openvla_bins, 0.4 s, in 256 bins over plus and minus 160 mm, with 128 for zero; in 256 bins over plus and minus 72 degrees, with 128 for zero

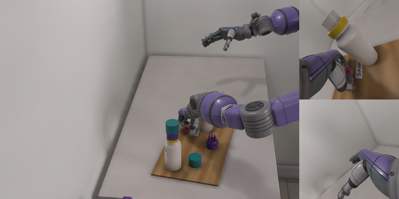R 274 -232 1953, -68 65 -34, -67 -35 66, 96, tips 15 -12 123, 21 106 124, 4 106 125, -13 107 122. L 148 129 1840, -13 87 47, 27 48 -83, 13, tips 18 -26 106, 18 -65 108, 6 -43 73, -10 -40 64. Base. Camera 1063, -4 -86 -51

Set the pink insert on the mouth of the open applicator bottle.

128 128 128 128 128 128 255 128 128 128 128 128 128 128 128 128 128 128 128 126 89 104 128 125 127 0 128 126 128 128 130 127 128 128 126 128 128 126 128 128 128
